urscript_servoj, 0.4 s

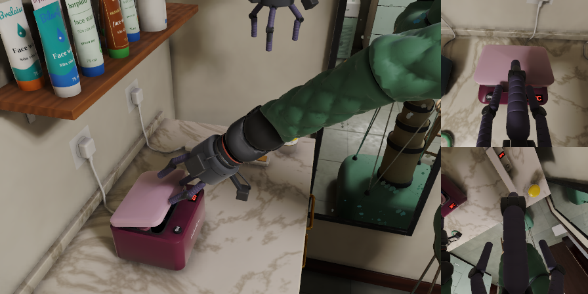R joints 2 26 9 74 -21 71 5, 596 -279 364, 0 0 -100, 0 -100 0, 102. L joints -10 27 65 46 -105 22 128, 733 60 169, 73 0 -68, 34 -87 37, 53. Torso joints 304. Camera 489 608 677, 21 -79 -57, -97 -26 0
servoj([0.0436, 0.4623, 0.1607, 1.2869, -0.3707, 1.2368, 0.0801]) # right
rq_move(0) # right
servoj([-0.1680, 0.4740, 1.1420, 0.8041, -1.8395, 0.3772, 2.2362]) # left
rq_move(123) # left
set_torso([0.304])

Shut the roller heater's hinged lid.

servoj([0.0440, 0.4603, 0.1614, 1.2890, -0.3708, 1.2356, 0.0803]) # right
servoj([-0.1555, 0.5064, 1.1699, 0.7723, -1.8579, 0.3732, 2.2551]) # left
rq_move(133) # left
